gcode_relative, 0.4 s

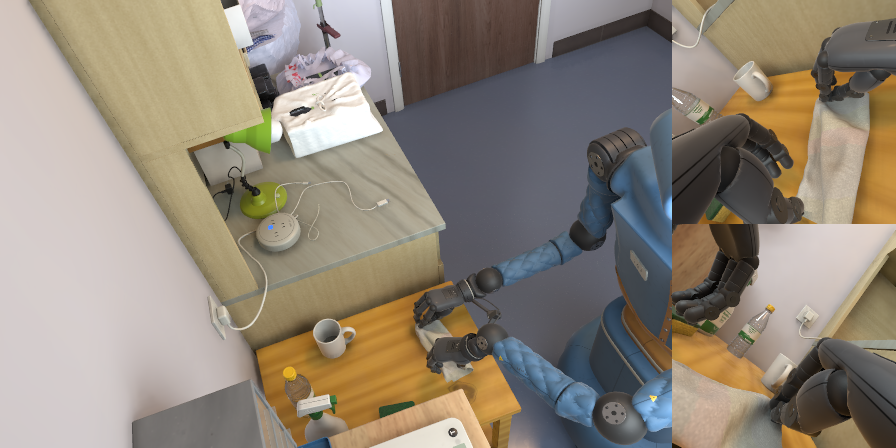R 643 -263 541, 71 0 -71, 71 0 71, 0, tips 16 40 124, 24 48 124, 6 50 126, -13 48 121. L 624 -112 567, 0 0 -100, -82 57 0, 32, tips 17 -22 123, 26 -71 125, 6 -71 125, -15 -71 121. Camera 857 520 1914, -5 -67 -74, -94 28 -19

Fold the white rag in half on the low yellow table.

T1 G91 G1 X-2.6 Y-0.2 Z-11.0
T2 G91 G1 X0.0 Y0.0 Z0.0 A0.0 B0.0 C0.0 S31.8
